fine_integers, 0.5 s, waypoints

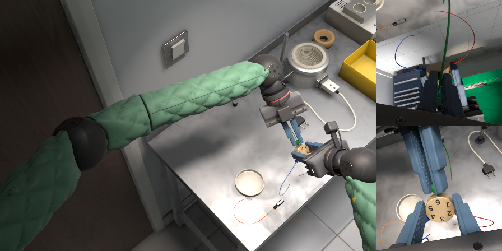R 711 -397 191, 56 45 -70, 64 -77 0, 39. L 734 -378 207, -55 -45 -70, 32 -89 33, 7. Camera 158 -187 1190, 52 9 -85, 8 -100 -6
71118,-39673,19079,-25195,-9056,-10679,3884,73431,-37845,20734,25471,2702,-8903,733

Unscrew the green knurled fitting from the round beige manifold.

71178,-39732,18985,-25249,-9029,-10668,2944,73412,-37862,20785,22730,17577,-12095,44
